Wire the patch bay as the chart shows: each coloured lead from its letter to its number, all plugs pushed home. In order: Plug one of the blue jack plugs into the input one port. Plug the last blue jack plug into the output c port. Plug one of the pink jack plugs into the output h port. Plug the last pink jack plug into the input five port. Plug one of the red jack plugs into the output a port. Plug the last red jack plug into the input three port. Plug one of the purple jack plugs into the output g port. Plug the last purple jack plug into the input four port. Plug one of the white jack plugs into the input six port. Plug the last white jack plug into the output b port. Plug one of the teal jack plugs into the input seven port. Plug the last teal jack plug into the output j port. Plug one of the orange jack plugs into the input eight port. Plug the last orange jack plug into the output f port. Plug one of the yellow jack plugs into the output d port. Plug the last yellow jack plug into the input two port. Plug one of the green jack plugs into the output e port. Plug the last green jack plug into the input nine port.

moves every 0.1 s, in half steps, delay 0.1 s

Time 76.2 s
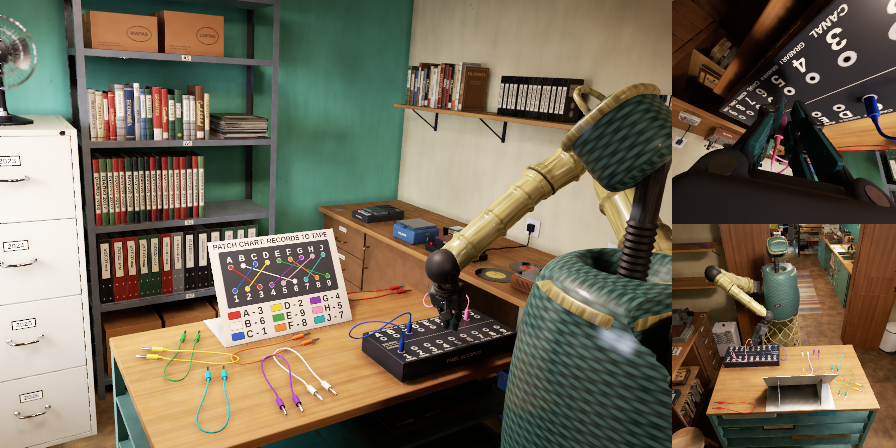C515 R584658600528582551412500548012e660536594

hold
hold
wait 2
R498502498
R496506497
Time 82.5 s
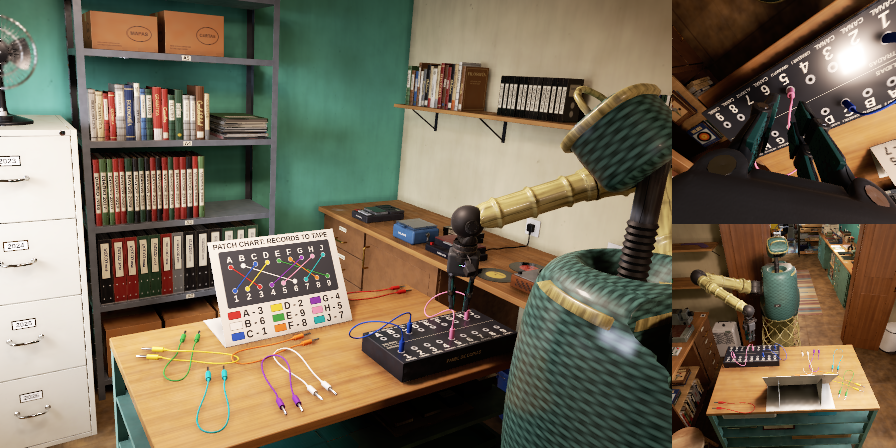C515 R592641609501600508402499520023e710551594

R556448571488450500500e559528487
R557452576486450500500e542528492
R559456578486450498500e529524496
R558462580488450496500e516520500
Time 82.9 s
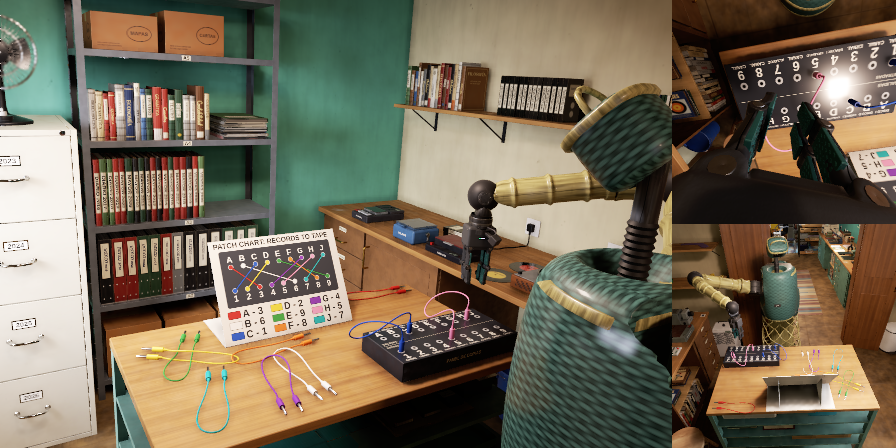C515 R605629626499600497402499483030e720557591

R558466580488450496500e508516503
R556468582489450494500e495510507
R558468584489450492500e484504510
R556472584489450490500e478502513
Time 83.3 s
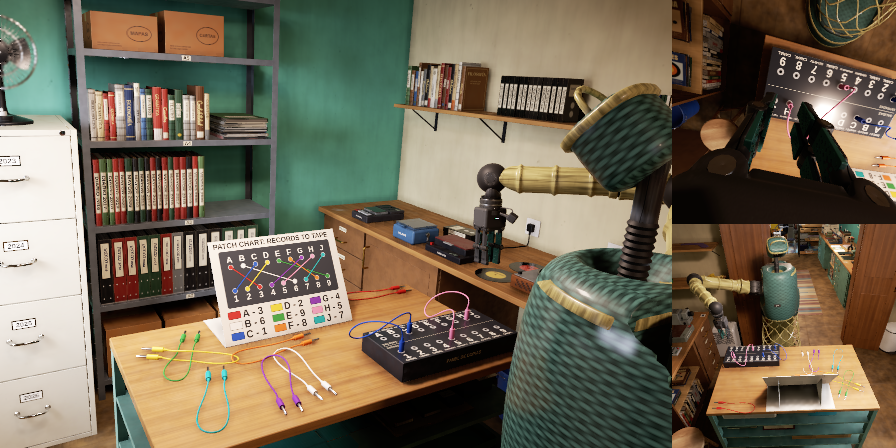C515 R618622644505599489415498447030e721560592

R556474584491448491500e474500514
R555476586494448489500e467498515
R555478586494448487500e461490514
R555480588494448487500e452466507
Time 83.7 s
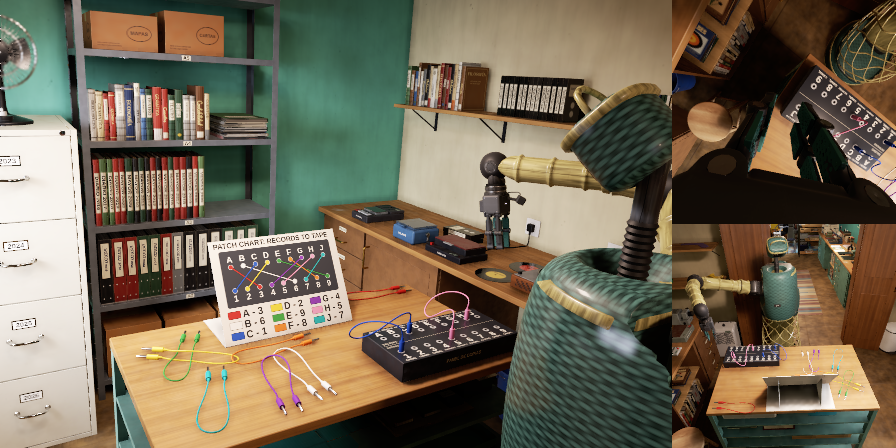C515 R631616663517598486442498419030e714560595

R555480588496448487500e447450500
R553478587498448486500e451466502
R551478587500448484500e460488508
R548486582502450486500
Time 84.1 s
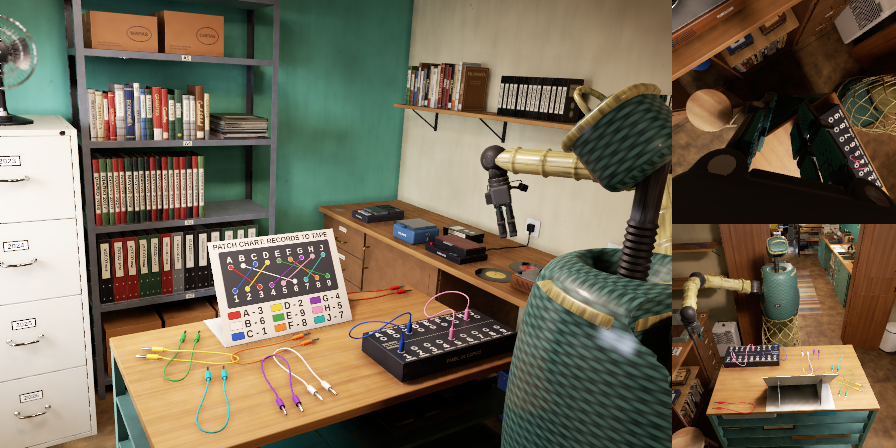C515 R643611682530595491478498402030e704553597

R545490574502456486500
R535488558504464488500
R523490544504470490500
R516494529503480494500
